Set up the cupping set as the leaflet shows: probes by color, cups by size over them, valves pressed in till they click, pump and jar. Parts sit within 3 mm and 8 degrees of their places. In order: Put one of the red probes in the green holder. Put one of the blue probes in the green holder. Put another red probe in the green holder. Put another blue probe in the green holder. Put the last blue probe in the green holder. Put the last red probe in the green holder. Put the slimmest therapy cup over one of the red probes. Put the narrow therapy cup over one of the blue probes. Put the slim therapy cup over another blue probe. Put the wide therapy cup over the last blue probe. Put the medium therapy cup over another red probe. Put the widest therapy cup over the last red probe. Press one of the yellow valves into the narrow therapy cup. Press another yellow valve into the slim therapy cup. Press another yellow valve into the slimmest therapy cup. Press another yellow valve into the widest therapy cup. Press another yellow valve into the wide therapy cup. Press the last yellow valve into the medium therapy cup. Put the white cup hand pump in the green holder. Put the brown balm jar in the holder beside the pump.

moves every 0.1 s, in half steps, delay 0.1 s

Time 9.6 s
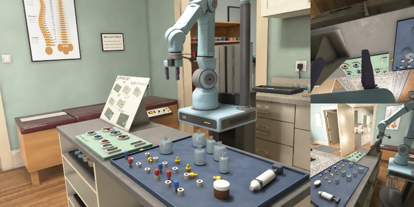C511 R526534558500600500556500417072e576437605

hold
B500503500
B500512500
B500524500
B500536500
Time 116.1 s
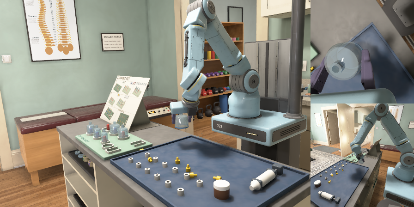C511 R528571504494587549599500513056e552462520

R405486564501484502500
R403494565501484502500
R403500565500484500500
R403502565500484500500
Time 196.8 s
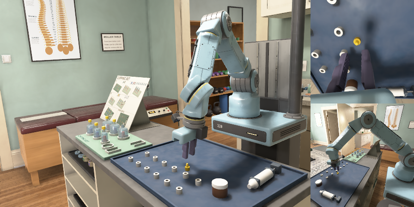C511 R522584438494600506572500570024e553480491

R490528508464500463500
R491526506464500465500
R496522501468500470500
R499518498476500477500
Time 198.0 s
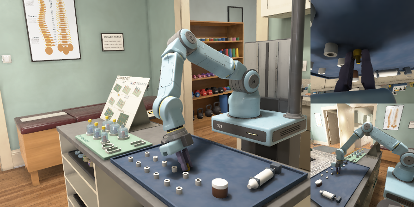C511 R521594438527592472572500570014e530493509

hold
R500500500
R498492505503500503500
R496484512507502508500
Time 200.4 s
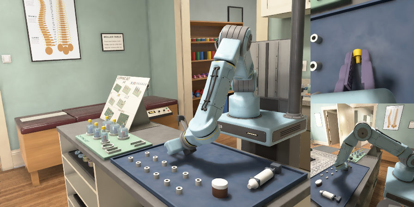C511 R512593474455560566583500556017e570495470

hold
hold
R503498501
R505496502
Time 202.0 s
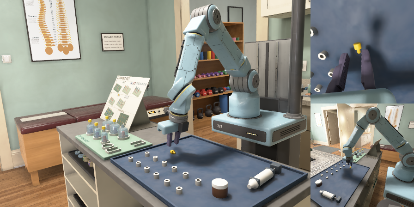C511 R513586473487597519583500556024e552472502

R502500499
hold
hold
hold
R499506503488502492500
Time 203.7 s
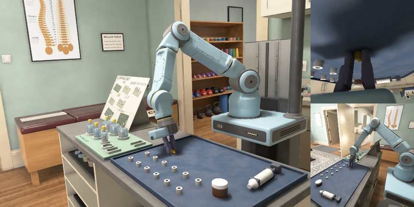C511 R512594474519594472583500556015e526482534

hold
hold
R498498501
R495488504503502503500
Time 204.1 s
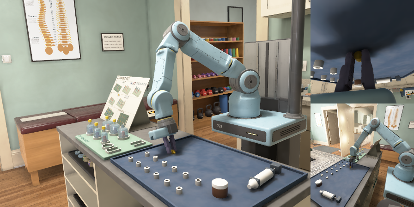C511 R512594474519594472583500556014e526482534

R489480511509504507500
R474476526523508514500
R456474541536514520500
R441470556547518526500
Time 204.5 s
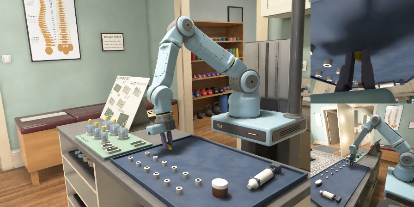C511 R508590478511598482586500551014e531477530

R430468567558520531500
R424466569562520531500
R424466569563520528500
R423466572566520525500
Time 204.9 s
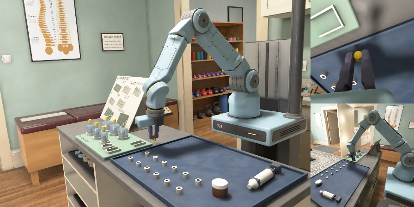C511 R491582495489595529593500536014e545474508

R425466571567520522500
R425466571568522520500
R425466571568522518500
R428468568566520514500
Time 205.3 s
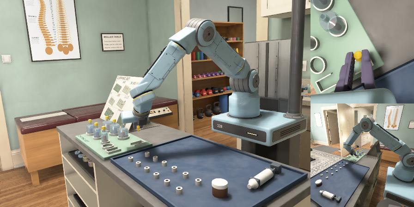C511 R475575510486568572598500520014e544489493

R434470561563518511500
R447476550551514508500
R459484538538510504500
R473496528525506503500
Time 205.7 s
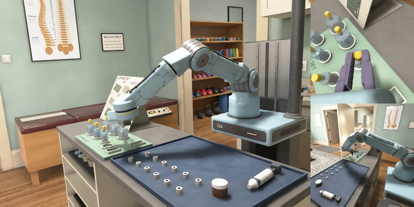C511 R465570520491539592600500510014e538505488

R481508518513504501500
hold
R497504503
R500502500
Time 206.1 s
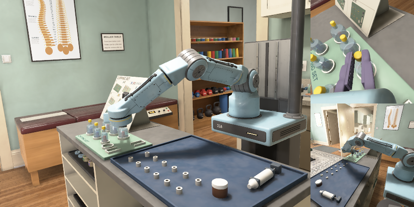C511 R461570523493531595600500507014e535514488

hold
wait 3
R499502498
R499506498
R499510498
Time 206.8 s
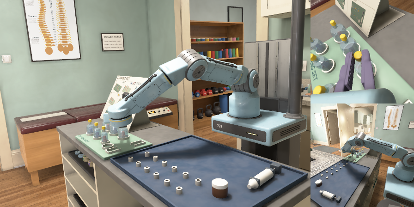C511 R461571523493531595600500507014e535514488

R499512498
R500512500
R498512501
hold
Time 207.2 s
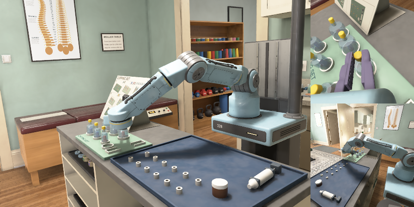C511 R461573523493531595600500507014e534516488

R500506500
hold
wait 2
R500506500
R499512503
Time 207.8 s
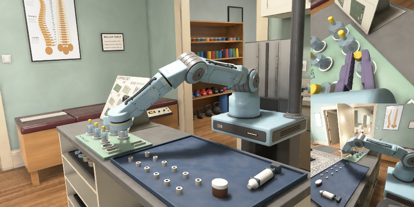C511 R461574523493531595600500507014e534516488

R499516503
R499518503
hold
hold
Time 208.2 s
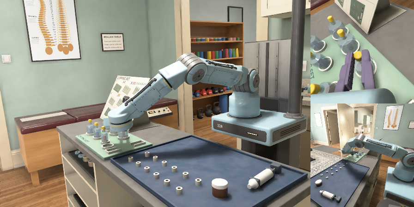C511 R461575523493530595600501507014e534517488

R501504502
R503502501499500498510
R503500501
R500500500
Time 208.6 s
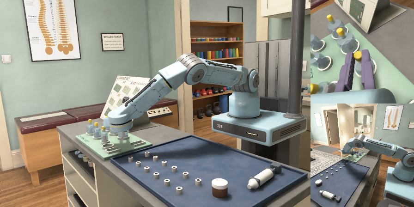C511 R461576523493530595600500507017e534517488

hold
R500500500
R503498501
R506492500
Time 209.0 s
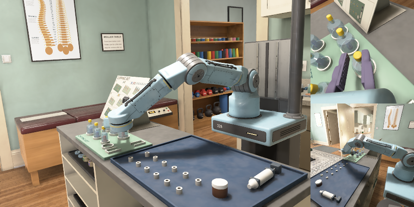C511 R461575523493531595600500507024e534517488

R506474498497502499500
R510462492494506500511
R531468470489510500500
R559484442487514499500
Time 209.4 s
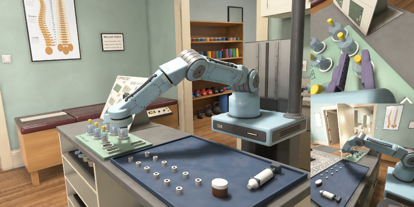C511 R464570522496534594600500504029e536511487

R573492423485518500500
R579498418483520500500
R581502418481520501500
R580502416481520501500
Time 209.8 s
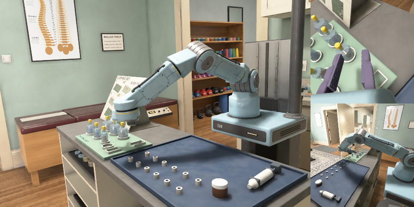C511 R479568505508545589600500492035e544505482

R580500416482522503500
R580500416482520503500
R580502416482520503500
R580502416483520505500
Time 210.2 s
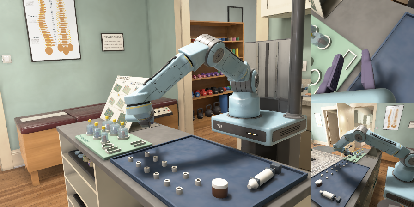C511 R494568489517556581598500479035e550500479

R581502418483520505500
R581500418483520505500e540484482
R579500417483522505500e542488481
R579502417483520507500e541486484
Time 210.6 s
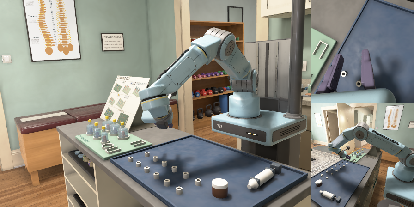C511 R512569471526566570594500465035e559496476

R579500417483520507500e540484486
R579500417484520509500
R577500417484520509500
R579500417484520509500
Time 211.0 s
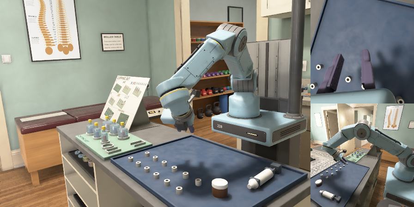C511 R531569451532577555586500450035e570492471

R579500418484520509500
R577502419485520510500
R577502417487520512500e556502479
R577506417487518512500e558508477
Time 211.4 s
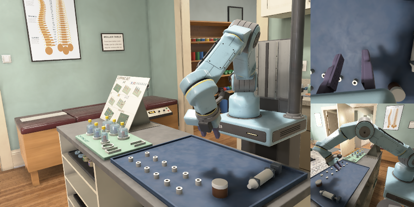C511 R548569433533585541578500437035e581492468

R576522420486518512500e556512478
R570536427486520512500e551520477
R559548437489518511500
R548550448490516508500
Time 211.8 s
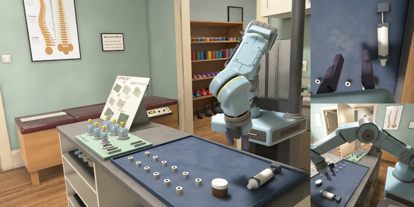C511 R564575416530591528568500427035e592496462

R534542461490512508500
R522530474494508507500
R514516486
hold
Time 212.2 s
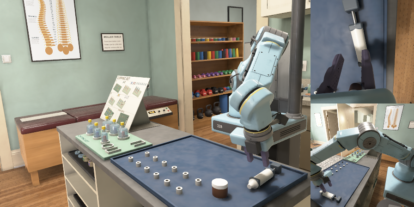C511 R570582408527594522563500422035e596500460

hold
hold
hold
R503512501
R505524502
